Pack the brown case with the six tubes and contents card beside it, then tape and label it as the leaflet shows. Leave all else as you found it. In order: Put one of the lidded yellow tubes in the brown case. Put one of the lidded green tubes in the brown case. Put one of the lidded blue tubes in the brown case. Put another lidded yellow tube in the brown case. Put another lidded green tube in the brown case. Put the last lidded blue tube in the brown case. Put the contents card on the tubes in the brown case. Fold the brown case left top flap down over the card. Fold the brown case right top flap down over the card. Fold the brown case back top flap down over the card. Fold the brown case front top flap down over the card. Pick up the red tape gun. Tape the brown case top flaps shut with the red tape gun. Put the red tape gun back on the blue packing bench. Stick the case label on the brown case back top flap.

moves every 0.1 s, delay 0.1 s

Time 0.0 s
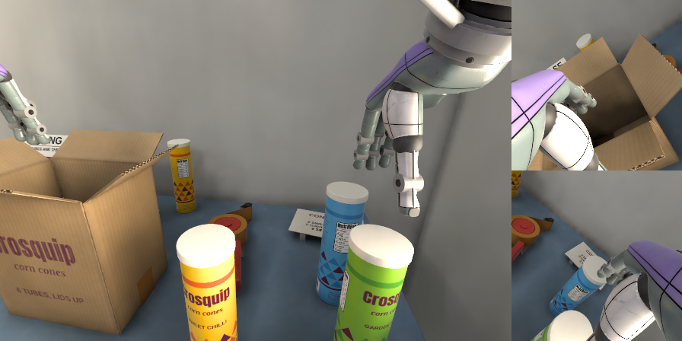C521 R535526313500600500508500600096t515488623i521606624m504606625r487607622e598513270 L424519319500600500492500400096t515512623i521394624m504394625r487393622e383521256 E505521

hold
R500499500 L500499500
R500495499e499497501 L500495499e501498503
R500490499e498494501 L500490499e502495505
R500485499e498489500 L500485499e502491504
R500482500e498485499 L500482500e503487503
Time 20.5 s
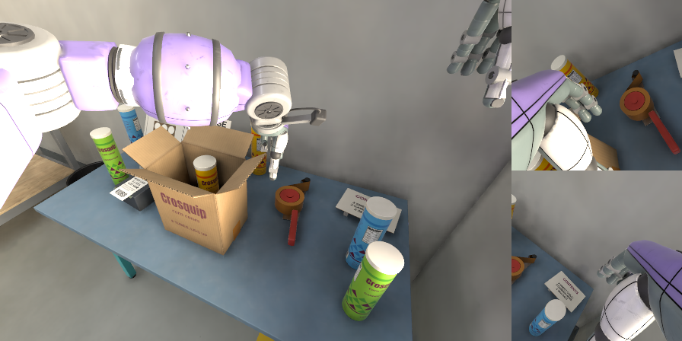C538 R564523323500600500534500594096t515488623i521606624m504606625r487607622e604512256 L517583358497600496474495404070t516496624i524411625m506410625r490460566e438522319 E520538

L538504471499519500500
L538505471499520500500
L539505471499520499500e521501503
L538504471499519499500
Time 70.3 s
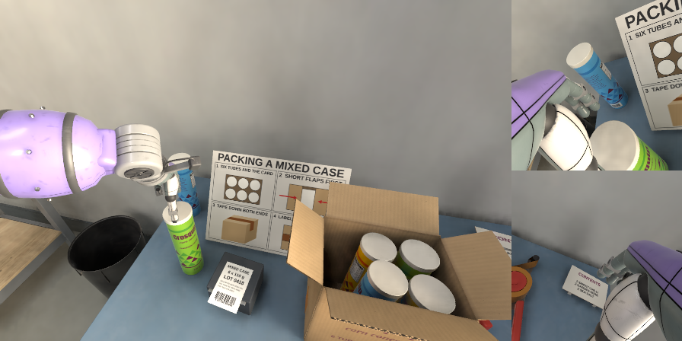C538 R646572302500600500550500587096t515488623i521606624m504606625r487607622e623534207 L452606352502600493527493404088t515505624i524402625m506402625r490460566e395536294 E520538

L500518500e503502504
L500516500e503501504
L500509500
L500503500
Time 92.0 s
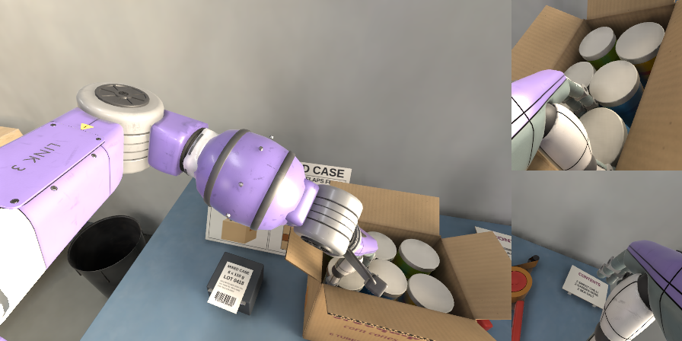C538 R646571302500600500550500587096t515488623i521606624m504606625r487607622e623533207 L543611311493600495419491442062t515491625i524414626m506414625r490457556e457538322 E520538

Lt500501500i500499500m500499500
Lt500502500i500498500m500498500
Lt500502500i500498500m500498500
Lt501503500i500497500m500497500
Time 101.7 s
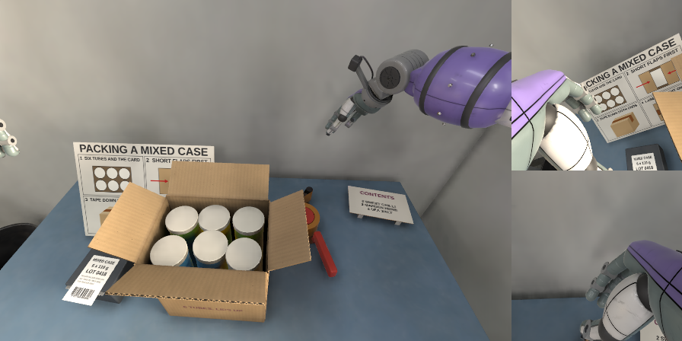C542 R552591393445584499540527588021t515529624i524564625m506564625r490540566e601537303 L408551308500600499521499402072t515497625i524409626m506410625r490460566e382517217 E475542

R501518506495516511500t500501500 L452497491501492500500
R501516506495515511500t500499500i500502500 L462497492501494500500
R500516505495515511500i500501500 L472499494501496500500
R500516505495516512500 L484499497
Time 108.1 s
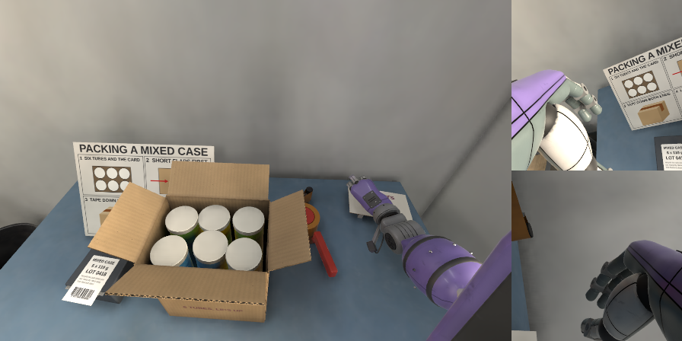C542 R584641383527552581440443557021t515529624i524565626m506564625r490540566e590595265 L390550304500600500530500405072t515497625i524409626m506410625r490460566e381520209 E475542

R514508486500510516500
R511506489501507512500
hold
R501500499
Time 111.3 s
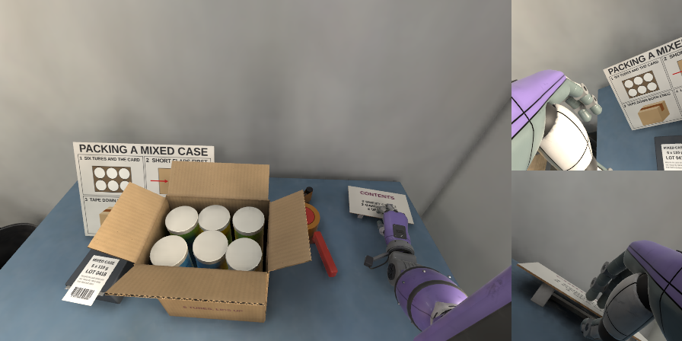C542 R604663375518565574515424563021t515529624i524565626m506564625r490540566e579600273 L390550304500600500530500405072t515497625i524409626m506410625r490460566e381520209 E475542

R502500510
hold
hold
hold
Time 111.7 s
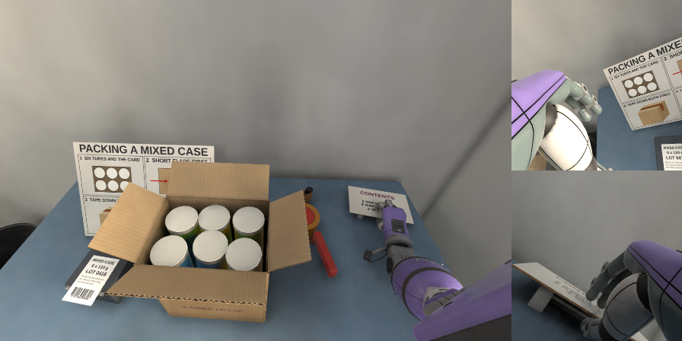C542 R605663377518566573515424564021t515529624i524565626m506564625r490540566e578599277 L390550304500600500530500405072t515497625i524409626m506410625r490460566e381520209 E475542

Rt500504500i500495500m500495500
hold
Ri500494500m500495500
Rt500504501i500494500m500494500
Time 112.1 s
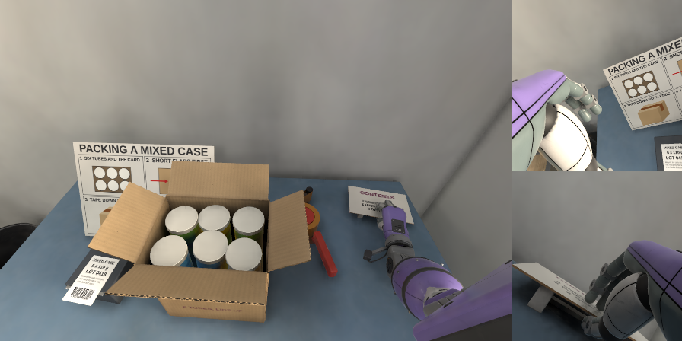C542 R605663377518566573515424564012t515532624i524559626m506559626r490540566e578599277 L390550304500600500530500405072t515497625i524409626m506410625r490460566e381520209 E475542

Ri500494500m500495500
Rt500499500i500494500m500499500
Rt500505498i499498499m500497498
Rt501510497i499497498m500495497r500500498
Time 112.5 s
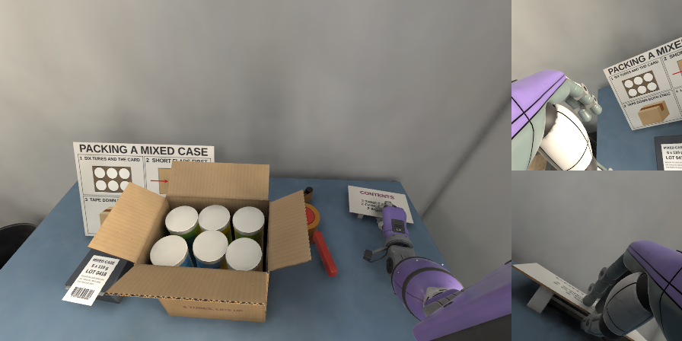C542 R605663377518565574515424563010t515532625i524556626m506557626r490540566e578599277 L390550304500600500530500405072t515497625i524409626m506410625r490460566e381520209 E475542

Rt501514496i498495497m500494497r500500497
Rr500500497
R500496501r500500497
R501487502m499493497r500500497
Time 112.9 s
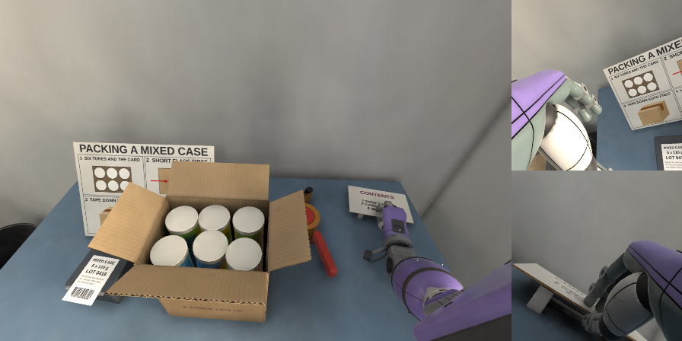C542 R605661377518565574515424563006t515536624i523555625m506557626r490540562e578599276 L390550304500600500530500405072t515497625i524409626m506410625r490460566e381520209 E475542

R502479504r500500497
R502475506
R502474508t500506498i499494498m500495498r500501497
R502475509
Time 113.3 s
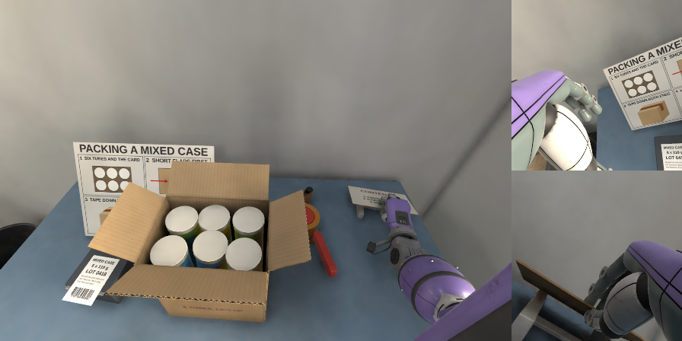C542 R606651380518566573515425564000t515539623i523553624m506553624r490541559e582600268 L390550304500600500530500405072t515497625i524409626m506410625r490460566e381520209 E475542

R502475510t500506498r500501498
R502474511r500501498
R502469508
R501458505r500501499
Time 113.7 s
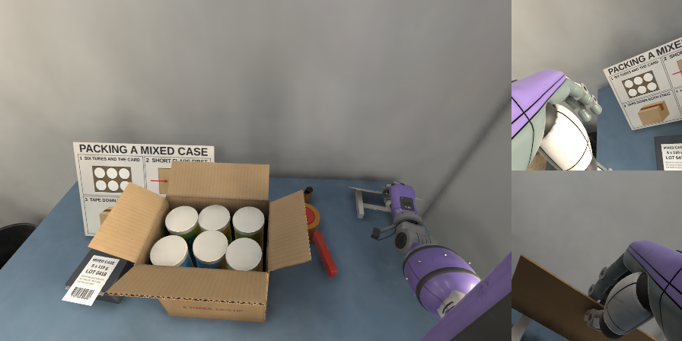C542 R607641383518566573516425564000t515540623i523553624m506553624r490542556e582600266 L390550304500600500530500405072t515497625i524409626m506410625r490460566e381520209 E475542

R500450501
R500446500501499500500
R500444500
R500444500
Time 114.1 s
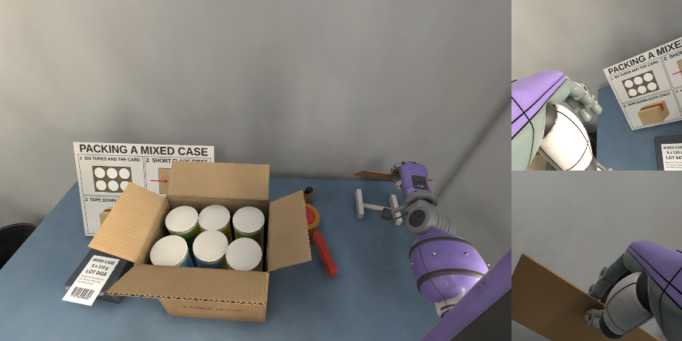C542 R607620384517565574515424564000t515540623i523553624m506553624r490543556e576604262 L390550304500600500530500405072t515497625i524409626m506410625r490460566e381520209 E475542

R500445499e475506513
R501445499e480502518
R500446500e487499520
R500445500e495496521
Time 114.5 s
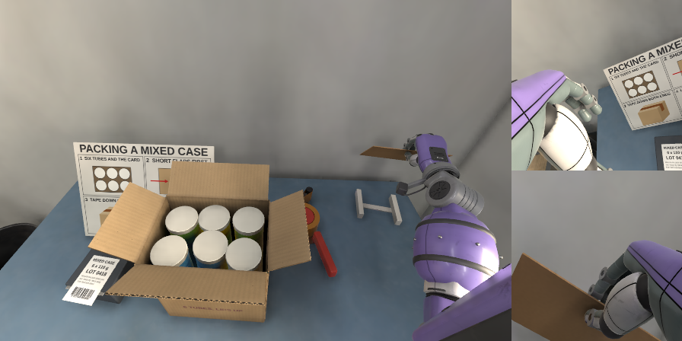C542 R607594384517565574515424564000t515540623i523553624m506553624r490543556e568606268 L390550304500600500530500405072t515497625i524409626m506410625r490460566e381520209 E475542

R500444500e500493523 L500500500
R501445500500501500500e504490524
R500446501e507487525
R500449501e509486525
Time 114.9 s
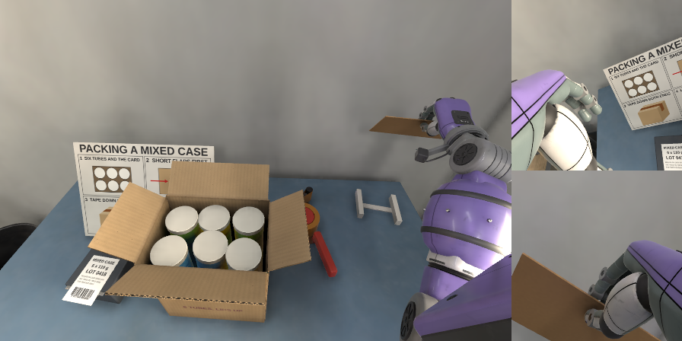C542 R607574384518565573515424564000t515540623i523553624m506553624r490543556e569602278 L390550304500600500530500405072t515497625i524409626m506410625r490460566e381520209 E475542

R500456500e509486522
R500467500
R499479500
Rt499505499
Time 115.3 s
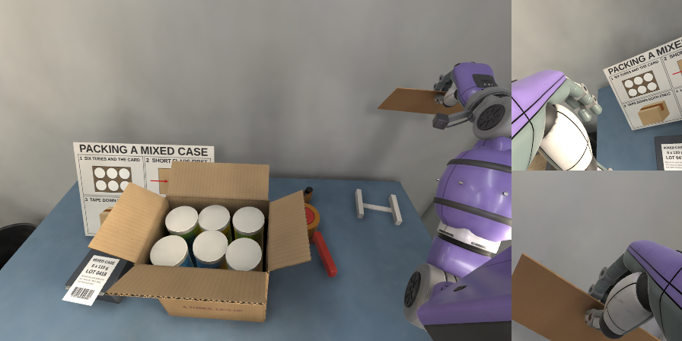C542 R607560384518566573515424564000t515540623i523553624m506553624r490543556e572597285 L389550304500600500530500405072t515497625i524409626m506410625r490460566e381520209 E475542

R500498500
hold
hold
B500501498
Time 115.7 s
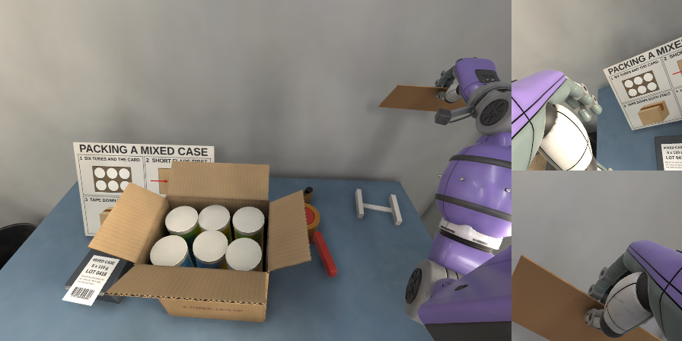C542 R607559384518565574515424564000t515540623i523553624m506553624r490543556e572597285 L389550304500600500530500405072t515497625i524409626m506410625r490460566e381520209 E475542

B498504493
B497509486
B495514479
B493519472
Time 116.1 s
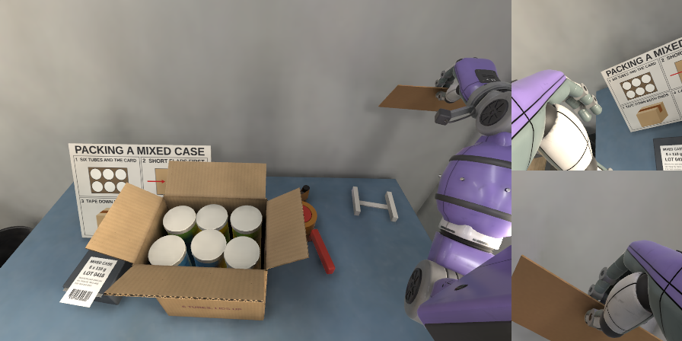C542 R607559384518565574515424564000t515540623i523553624m506553624r490543556e572597287 L389550304500600500530500405072t515497625i524409626m506410625r490460566e382520209 E475542

B491523464
B491526458
B490530453
B489533449
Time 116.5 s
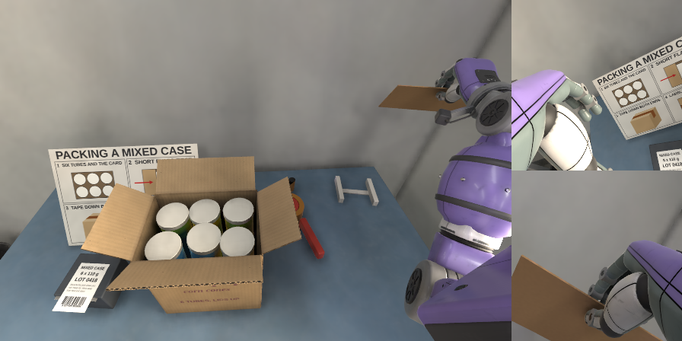C542 R607559384518565574515424564000t515540623i523553624m506553624r490543556e571597285 L389550304500600500530500405072t515497625i524409626m506410625r490460566e381520209 E475542

B488536444
B487538440
B487539440
B487540437
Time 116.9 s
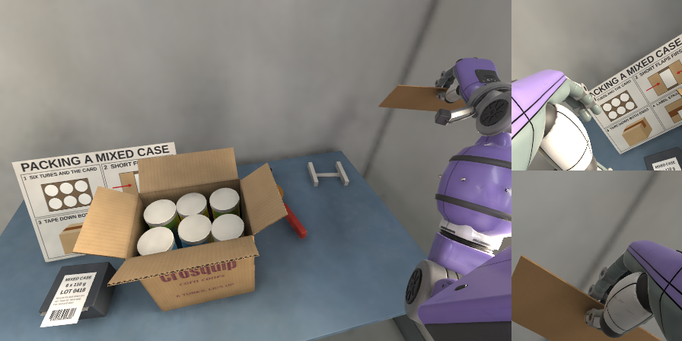C542 R607559384518565574515424563000t515540623i523553624m506553624r490543556e572597285 L389550304500600500530500405072t515497625i524409626m506410625r490460566e381520209 E475542

B487541436
Rt500506498i500496499m500496499 B487540438
B487538440
B487536442
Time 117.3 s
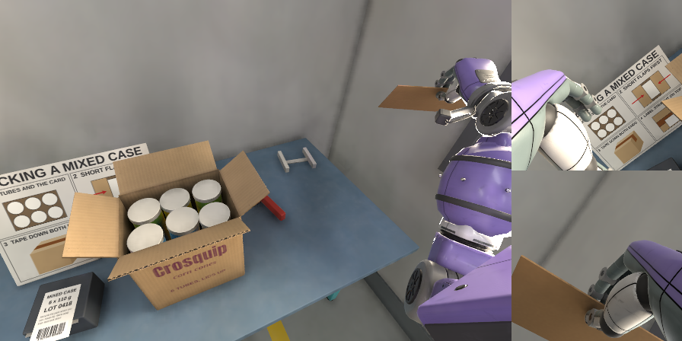C542 R607559384518565574515424563000t515540623i524552625m506553625r490543556e572597285 L389550304500600500530500405072t515497625i524409626m506410625r490460566e381520210 E475542

B488535445
B489533450
B490530454
B491526459
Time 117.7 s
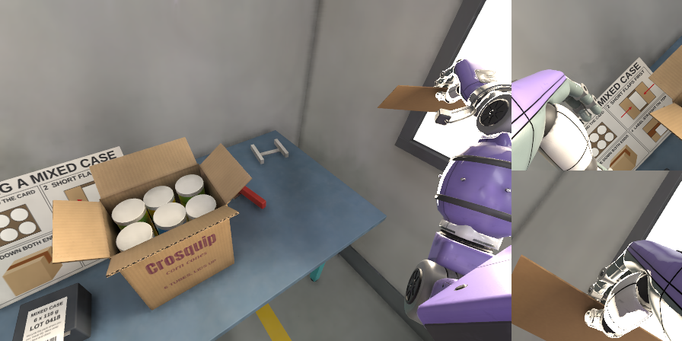C542 R607559384518565574515424563000t515540623i524552625m506553625r490543556e572597286 L390550304500600500530500405072t515497625i524409626m506410625r490460566e381520210 E475542

B492522464
B493517472
B495513479
B497509486
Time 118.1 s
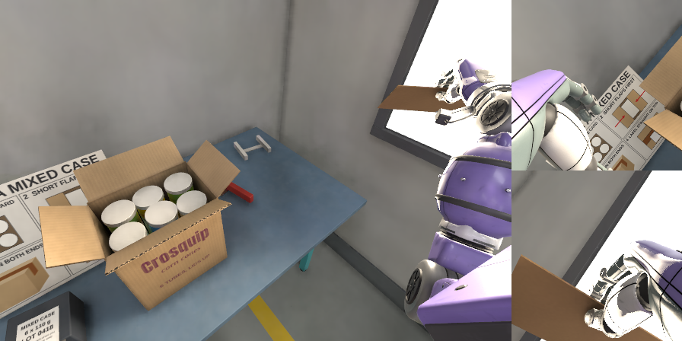C542 R607559384518565574515424563000t515540623i524552625m506553625r490543556e572597285 L390550304500600500530500405072t515497625i524409626m506410625r490460566e381520210 E475542

hold
hold
hold
hold
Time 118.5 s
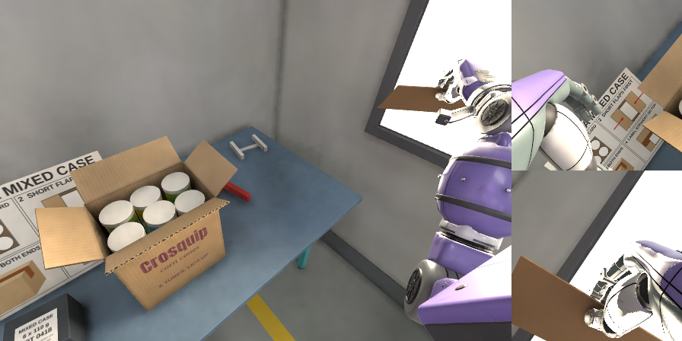C542 R607559384518565574515424564000t515540623i524552625m506553625r490543556e572597285 L389550304500600500530500405072t515497625i524409626m506410625r490460566e381520209 E475542

hold
hold
hold
hold
R489499498498497501500
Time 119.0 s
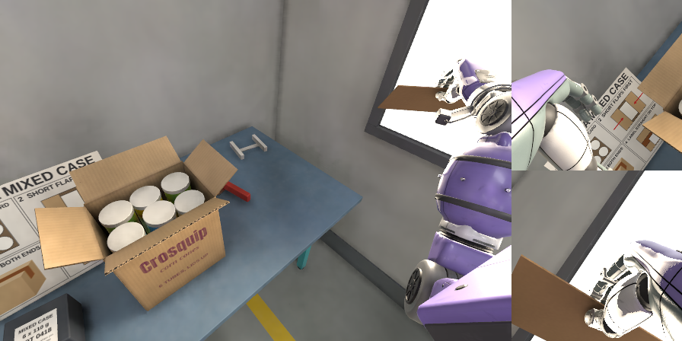C542 R607559384518565574515424564000t515540623i524552625m506553625r490543556e572597285 L389550304500600500530500405072t515497625i524409626m506410625r490460566e381520209 E475542

R476497496496493502500t501507498i499496499m500495498
R462495493494490503500
R453495492493487505500
R448495491492485506500
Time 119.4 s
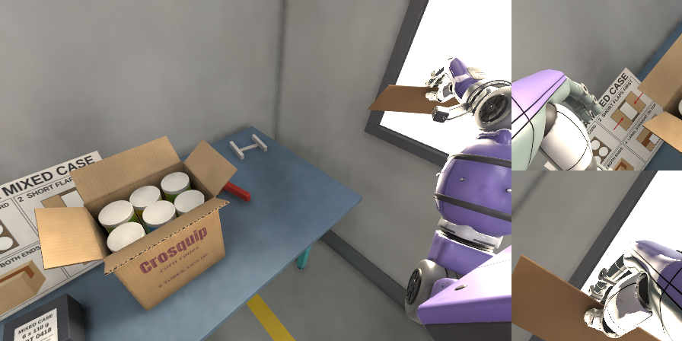C542 R592558381505571570510430571000t515539624i524552625m507552625r490543556e572597286 L389550304500600500530500405072t515497625i524409626m506410625r490460566e381520209 E475542

R447495491492485505500t500508497i499495498
R446495491492485505500e495495512
R446495491491485505500e492494514
R446495492491484506500
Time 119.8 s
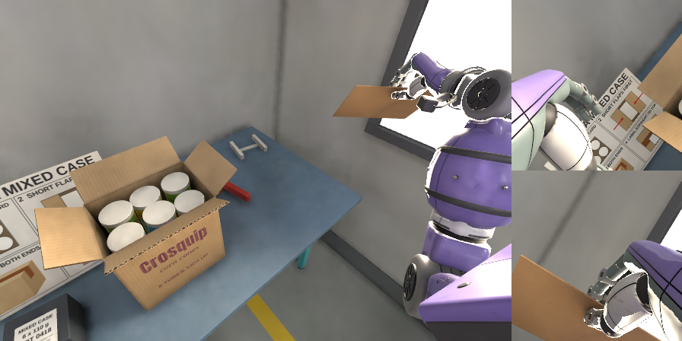C542 R569556377487579560499439579000t515539623i524552625m507553625r490543556e570595290 L390550304500600500530500405072t515497625i524409626m506410625r490460566e381520209 E475542

R445494492491484506500
R445496492491484506500
R445495492492485505500
R446495492492485505500
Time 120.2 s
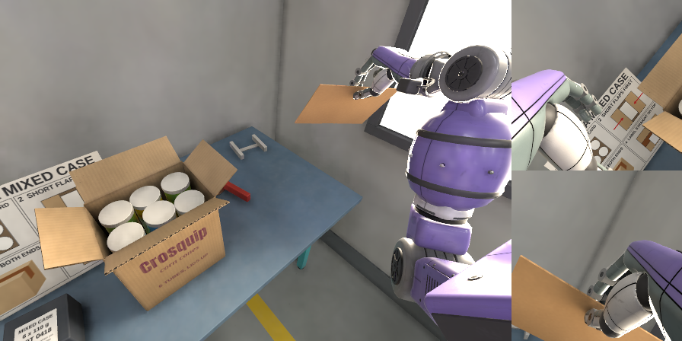C542 R549555373470583547487448584000t515539623i524552625m507553625r490543556e566592296 L389550304500600500530500405072t515497625i524409626m506410625r490460566e381520209 E475542

R446496492492485505500e479492517
R445497491494487505500
R445498491497490504500
R445498490501493502500
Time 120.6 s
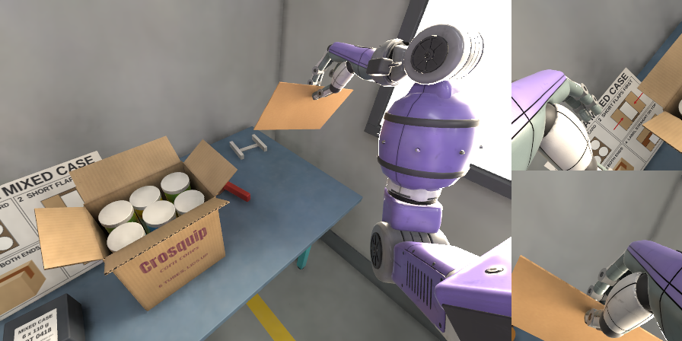C542 R523553369457584532473454585000t515539623i524552625m507553625r490543556e557590301 L390550304500600500530500405072t515497625i524409626m506410625r490460566e381520209 E475542

R444498489504495502500
R445499489506496502500
R444500489506497501500e469507493
R444501489505497501500e470506493
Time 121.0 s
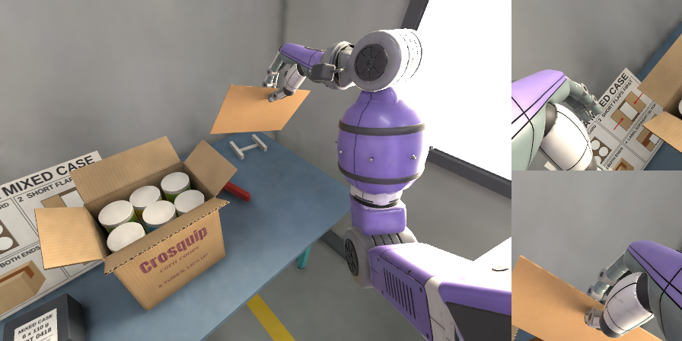C542 R503552365453582534469449580000t515539623i524552625m507553625r490543556e546592300 L390550304500600500530500405072t515497625i524409626m506410625r490460566e381520209 E475542

R444501488505496501500e483503495
R446504486505496502500e496502497
R448507484506497501500e497504496
R450512481507497500500e496506494
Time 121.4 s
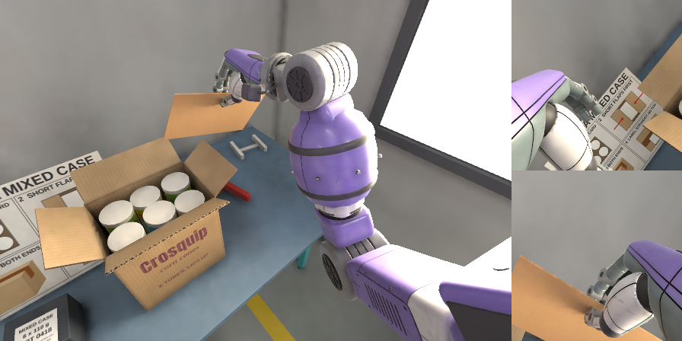C542 R479554360451579537466443575000t515539623i524552625m507553625r490543556e541594298 L389550304500600500530500405072t515497625i524409626m506410625r490460566e381520209 E475542

R450514478509498499500e496506492
R451519475511499497500e498506492
R454521474512499497500e499505493
R458524473511499497500e497506492
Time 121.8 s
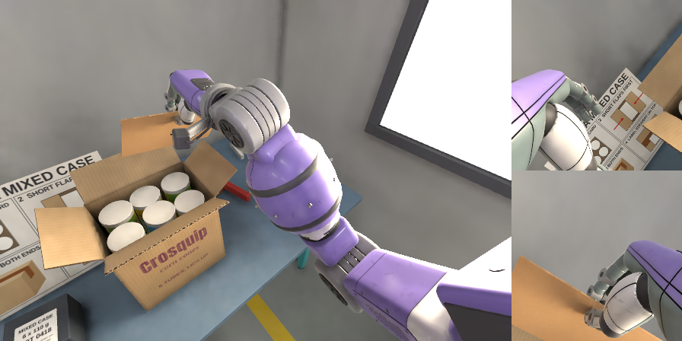C542 R456561349453574548462433564000t515539623i524552625m507553625r490543556e539596295 L389550304500600500530500405072t515497625i524409626m506410625r490460566e381520209 E475542

R462523473510499497500e494506491
R470519478508499497500e496503496
R480513485506499498500e499499502
R490507493e501498503
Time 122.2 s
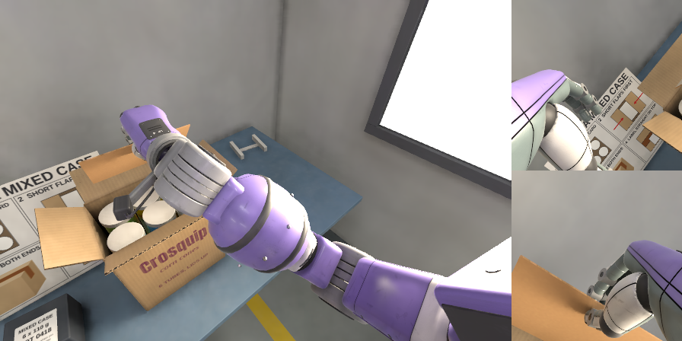C542 R444568341455570556459428556000t515539623i524552625m507553625r490543556e537597294 L389550304500600500530500405072t515497625i524409626m506410625r490460566e381520209 E475542

R496503498501499500500e501499502
hold
hold
R500508500500500501500t501508498m499495498
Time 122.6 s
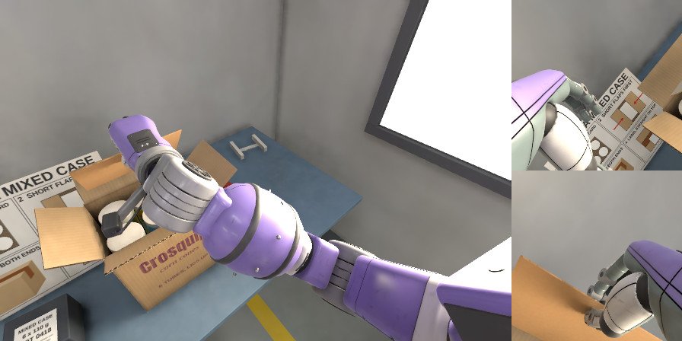C542 R442570340455569557458427554000t515539623i524552625m507553625r490543556e537596294 L390550304500600500530500405072t515497625i524409626m506410625r490460566e381520209 E475542

R500518500500501501500
R500525500501502502500
R499525501
R499523501
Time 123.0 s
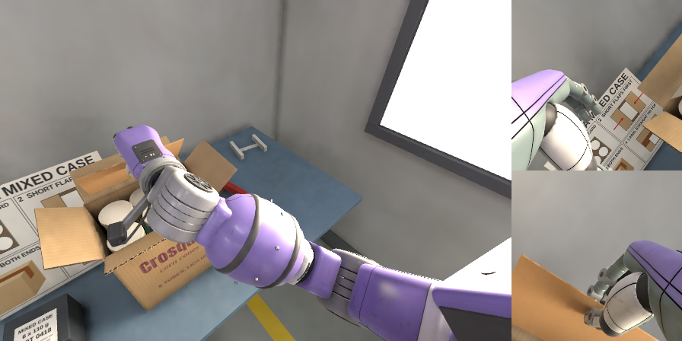C542 R442577340454567558460426554000t515539624i524552625m506552625r490543556e540600289 L390550304500600500530500405072t515497625i524409626m506410625r490460566e381520209 E475542

R500518501
R501515500e505503495
R500513500e505502496
R500509500e503501497
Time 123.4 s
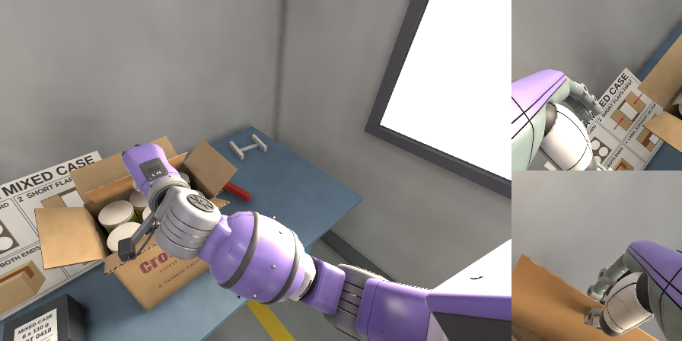C542 R442585340454567559461426554000t515539624i524552625m506552625r490543556e542602286 L389550304500600500530500405072t515497625i524409626m506410625r490460566e381520209 E475542

Re501501498
hold
hold
hold
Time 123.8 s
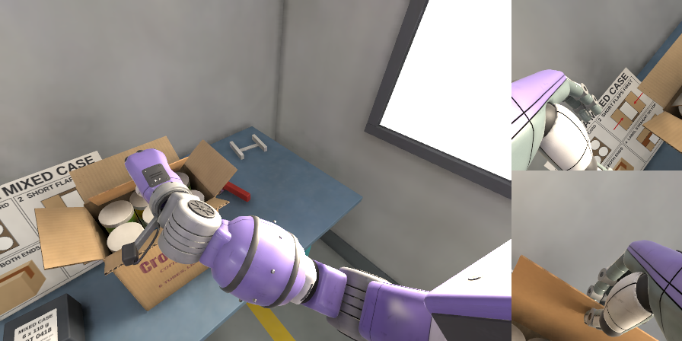C542 R442586340454567559461426554000t515539624i524552625m506552625r490543556e542602285 L389550304500600500530500405072t515497625i524409626m506410625r490460566e381520209 E475542

hold
Rt501504499i499498500m500498499
Rt499500500i500499500m500499500
Rt500499500i500501500m500501500
Rt500498500i500502500m500502500
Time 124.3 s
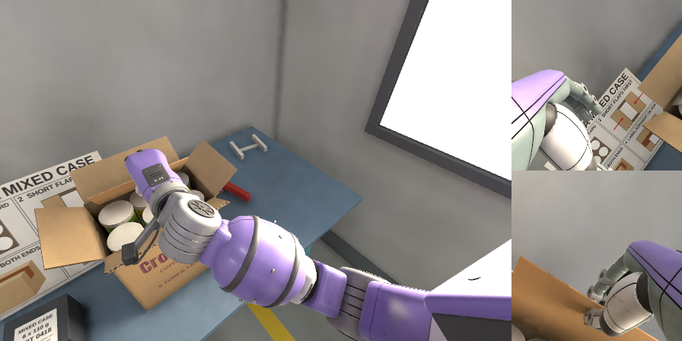C542 R442586340454567559461426554001t515537624i524552625m506553626r490543556e542602285 L389550304500600500530500405072t515497625i524409626m506410625r490460566e381520209 E475542

Rt500498500i500503500m500503500
Rt500497500i500503500m500503500
Rt500492500i500510500m500510500r500499504
Rt500487500i500515500m500514500r500499505
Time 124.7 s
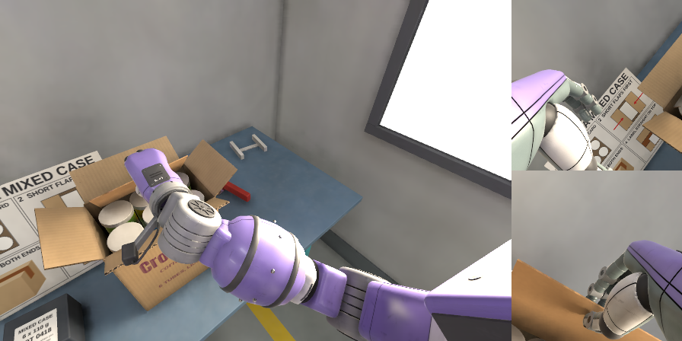C542 R442586340454567559461426554009t515534624i524557625m506558626r490542557e542602285 L389550304500600500530500405072t515497625i524409626m506410625r490460566e381520209 E475542

Rt500488500i500514500m500513500r500499505
Rt500492500r500499505
Rr500499505
hold
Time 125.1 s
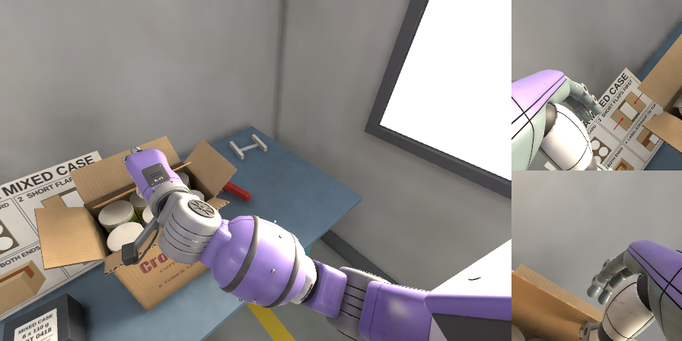C542 R442586340454567559461426554034t515522624i524571625m506571626r490540565e542602285 L389550304500600500530500405072t515497625i524409626m506410625r490460566e381520209 E475542

Rt500499500
hold
R500499500497500498500
R500497499492499494500
